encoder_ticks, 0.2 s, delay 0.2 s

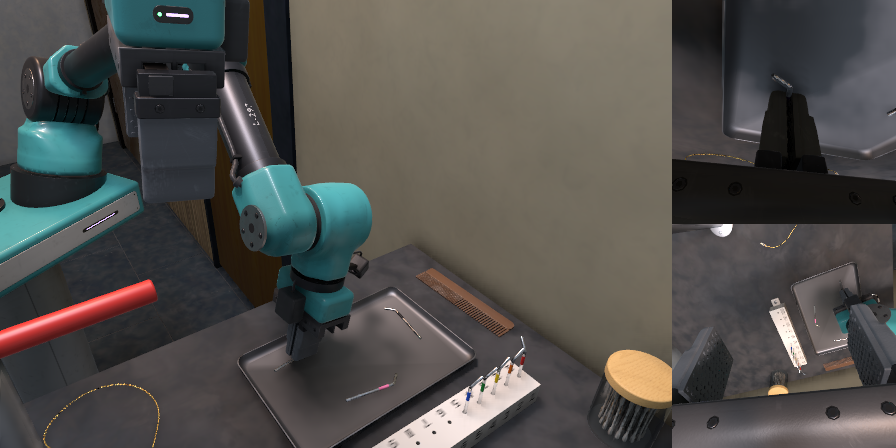R joints -16 52 33 -24 105 -40, 753 -216 400, -9 -10 -99, -79 62 1, 94. L joints -19 65 69 -5 53 -87, 723 -20 31, -10 -24 -97, 94 -35 -1, 2. Camera 991 -433 530, -40 75 -53, 88 47 0
1871,2644,2428,1771,3248,1596,94,1831,2784,2836,1993,2656,1053,2

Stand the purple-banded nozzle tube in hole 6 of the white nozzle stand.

1871,2644,2428,1771,3248,1596,94,1858,2790,2725,2125,2696,1280,0
